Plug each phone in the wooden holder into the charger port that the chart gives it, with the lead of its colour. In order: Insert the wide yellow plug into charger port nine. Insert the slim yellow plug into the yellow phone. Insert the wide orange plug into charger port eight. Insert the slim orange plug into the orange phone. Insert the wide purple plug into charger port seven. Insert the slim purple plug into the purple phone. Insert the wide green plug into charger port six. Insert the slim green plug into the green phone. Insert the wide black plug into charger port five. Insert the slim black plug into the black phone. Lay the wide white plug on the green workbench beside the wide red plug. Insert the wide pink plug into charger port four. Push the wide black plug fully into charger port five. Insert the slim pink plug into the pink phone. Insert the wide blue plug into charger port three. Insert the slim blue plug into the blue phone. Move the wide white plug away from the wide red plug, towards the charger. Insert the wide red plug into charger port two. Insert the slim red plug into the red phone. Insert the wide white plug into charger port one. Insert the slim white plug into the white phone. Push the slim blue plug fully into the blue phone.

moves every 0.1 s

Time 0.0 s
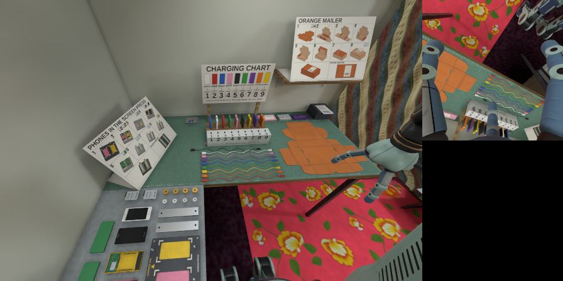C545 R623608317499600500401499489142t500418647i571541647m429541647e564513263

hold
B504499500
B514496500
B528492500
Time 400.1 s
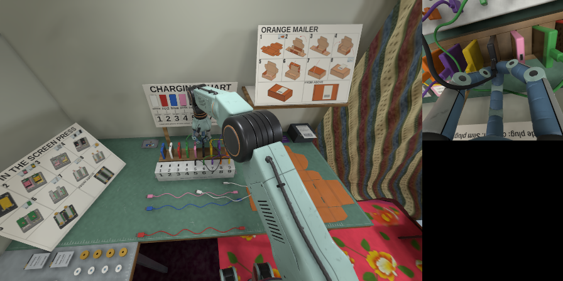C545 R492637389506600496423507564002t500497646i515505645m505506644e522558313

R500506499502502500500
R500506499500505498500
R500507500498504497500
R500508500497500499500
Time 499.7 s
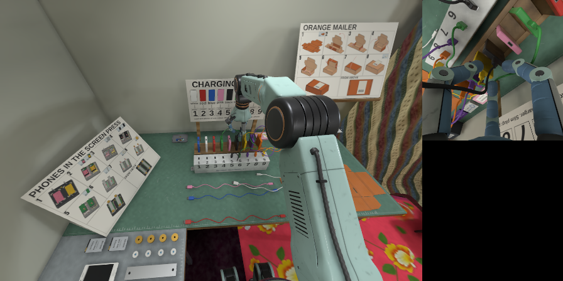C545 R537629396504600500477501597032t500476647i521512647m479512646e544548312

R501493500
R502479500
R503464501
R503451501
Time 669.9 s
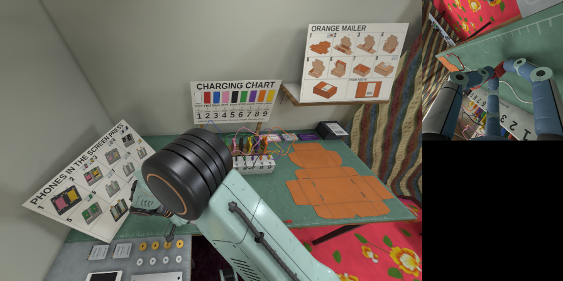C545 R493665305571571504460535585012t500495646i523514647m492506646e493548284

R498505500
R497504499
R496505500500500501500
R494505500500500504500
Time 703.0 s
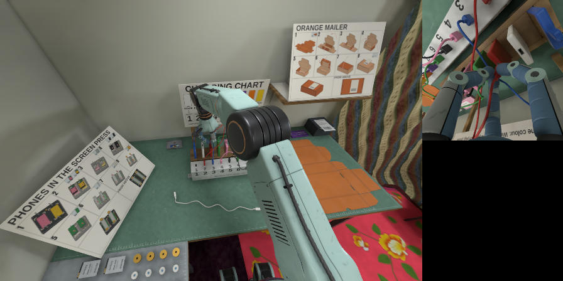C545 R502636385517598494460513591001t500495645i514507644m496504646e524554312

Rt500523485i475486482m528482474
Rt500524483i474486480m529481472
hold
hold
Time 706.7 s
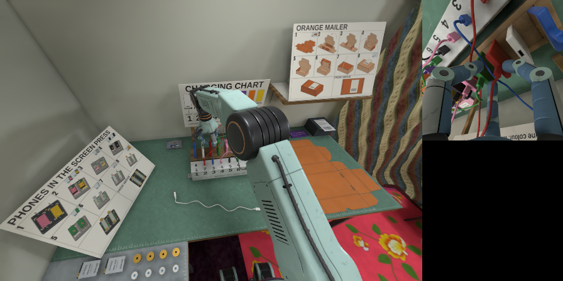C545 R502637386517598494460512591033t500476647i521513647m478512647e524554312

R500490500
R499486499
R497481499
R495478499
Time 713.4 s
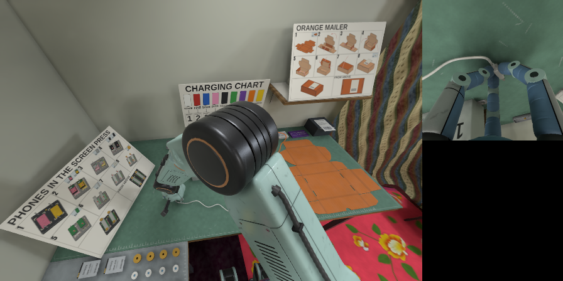C545 R461670331493597523429479567004t500495647i515509647m494505647e507539288

R500493500
R500488500
R500485500
R500490500
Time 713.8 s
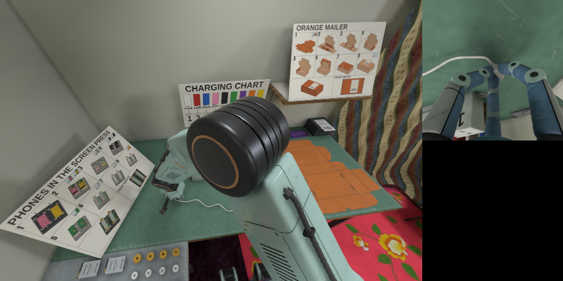C545 R461665331493597523429479567004t500495647i515509647m494505647e509536286

hold
hold
R503490501498500500500
R509479504494502499500
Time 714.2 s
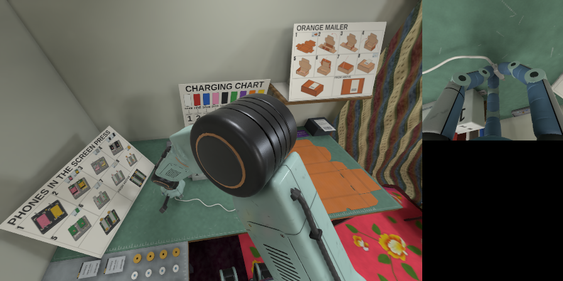C545 R463662332493598521429481567004t500495647i515509647m494505647e511535286

R521473509485505497500
R531474514477507495500
R536478518473508495500
R538484519473508494500
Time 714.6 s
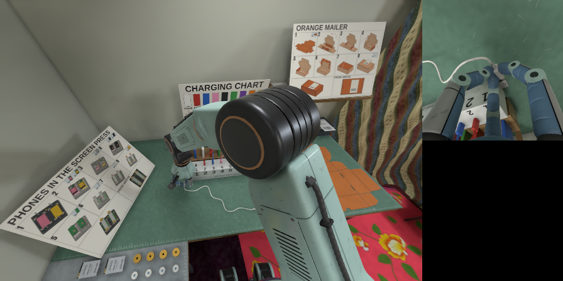C545 R476651337500599488436509576004t500495647i515509647m494505647e518534290

R532490520478506495500
R523496520485504496500
R511501518492502497500
R503504514
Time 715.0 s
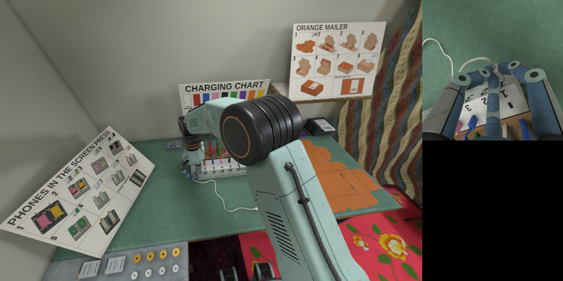C545 R484650344503595469441527576004t500495647i515509647m494505647e520542301

R500504508
hold
hold
hold
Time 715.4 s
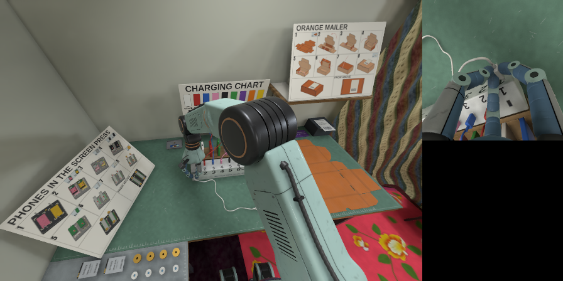C545 R484650345504595469441527576004t500495647i515509647m494505647e520544302

hold
hold
hold
hold
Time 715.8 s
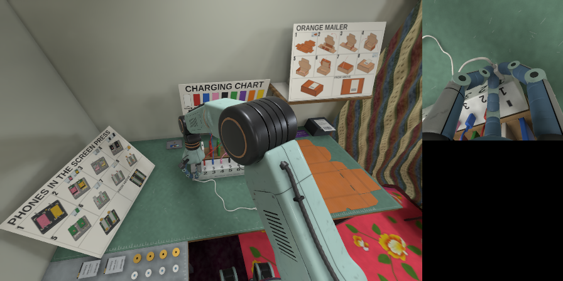C545 R484650345504595469441527576004t500495647i515509647m494505647e520544302

hold
R499502501
R499503503
R499502503499500500500
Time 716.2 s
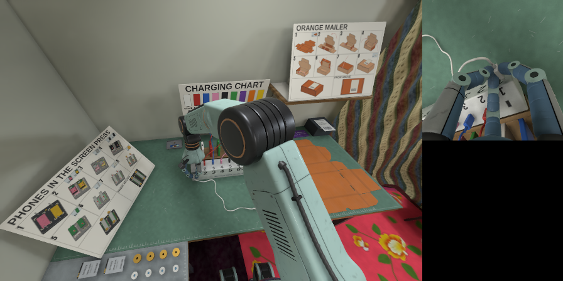C545 R484651346504595469441527576004t500495647i515509647m494505647e520545303

R499500503498500500500
R500499502
R500498502
R500497503501500500500
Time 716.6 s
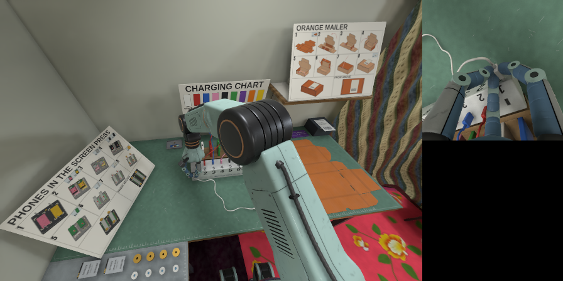C545 R483651347504595468441528576004t500495647i515509647m494505647e519546304

R499496503502500500500
R499496503504500501500
R499497503506500501500
R500497502t500506496i492496496m508494495
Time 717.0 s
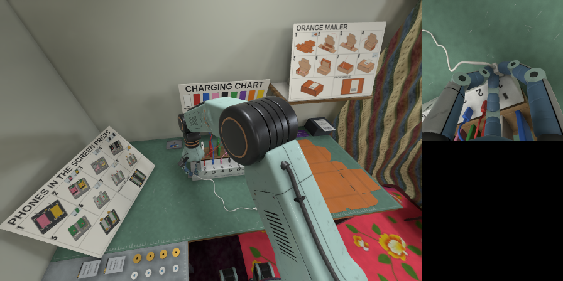C545 R483649348503596474441523577004t500495647i516508647m494505647e520544302

R500499501
hold
Rt500507497
Ri492497497
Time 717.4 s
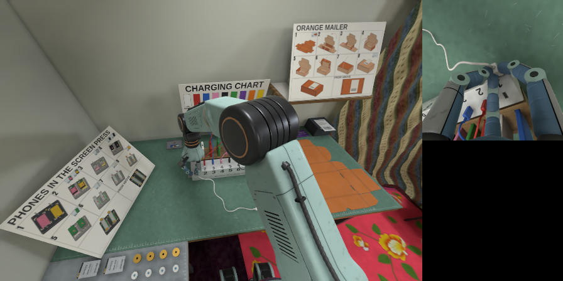C545 R483649349503596474441523577004t500494647i516508646m494504647e520543302

hold
hold
R500500500
R500501499
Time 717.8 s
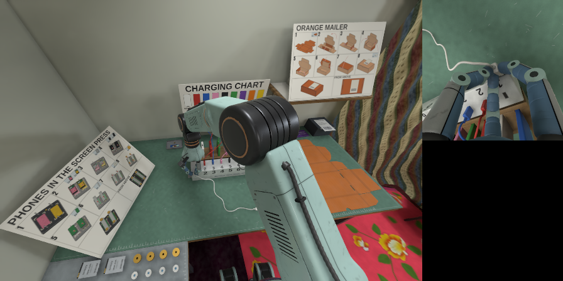C545 R483649348503596474441523577004t500495647i516508647m494505647e520543302

R500502498
R500502499
R500502501501500500500
R500500503502500500500
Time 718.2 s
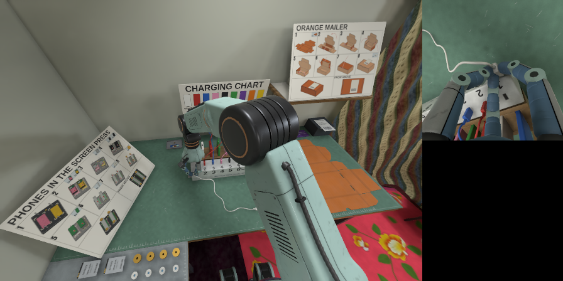C545 R483650348503597474441522577004t500495647i516508647m494505647e520543302

R500498504503500501500
R500498503505500501500
R500498503506500501500t500506497i493497497m507495496
R499497503507500501500
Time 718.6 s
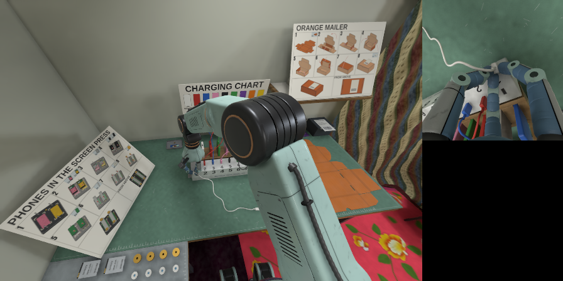C545 R483649350502598482440515579004t500495647i515509647m494505647e521541300

R499498503509500501500
R499498503510500501500
R500499502510500501500
R500499501511500501500
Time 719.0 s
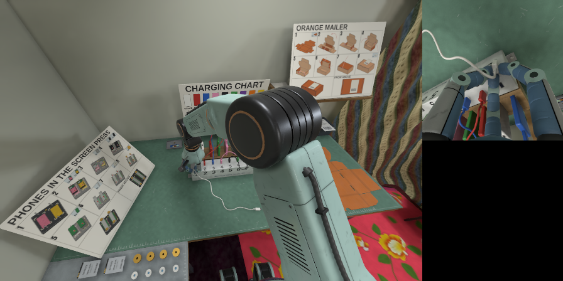C545 R483649351500600497440503580004t500495647i515509646m495505647e522536296

R500500500509500501500t500505498i496497498m505495497
hold
R500500501
hold
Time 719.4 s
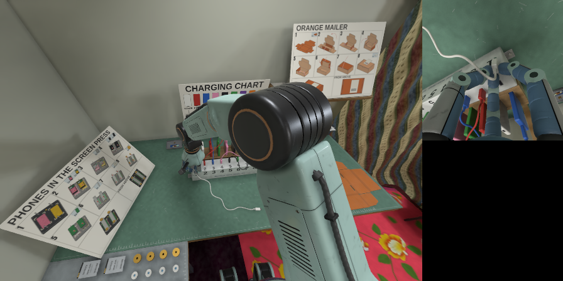C545 R483649352500600503440498580004t500494648i515509646m494505647e523534293

hold
hold
R500499499t500507497i494496498m507494496
R500498499t500508496i493495497m508494495
